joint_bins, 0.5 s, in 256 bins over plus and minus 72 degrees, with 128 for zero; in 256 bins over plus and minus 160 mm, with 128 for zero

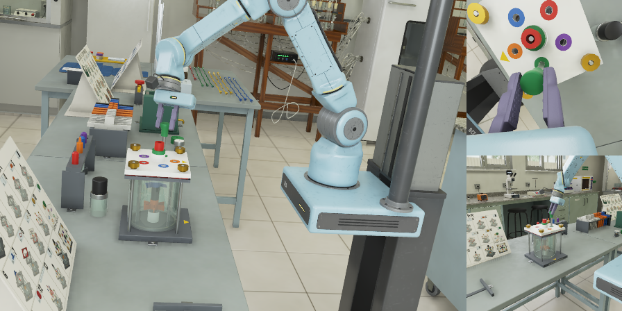R joints -14 30 -21 103 29 61 57, 580 63 1052, 13 40 -91, 95 -31 0, 24. Torso joints 565. Base. Camera 664 1474 1421, -19 -94 -29, -98 16 12

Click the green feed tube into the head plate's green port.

131 137 133 133 141 116 119 50 128 128 128 128
